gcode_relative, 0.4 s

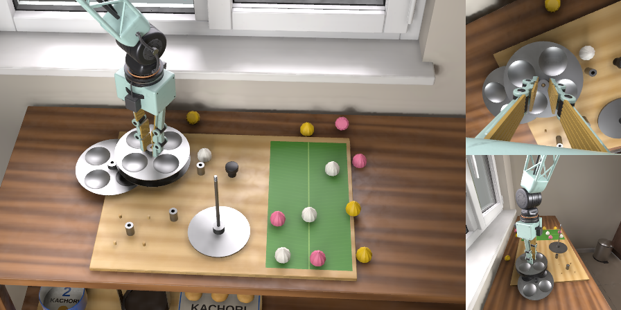R 623 -520 90, 0 3 -100, -47 -88 -3, 25. Base. Camera -663 -857 1509, 66 7 -75, 8 -100 -2

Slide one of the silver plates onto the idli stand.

G91 G1 X-0.9 Y1.0 Z32.2 A-1.3 B-0.5 C-0.1 S14.6
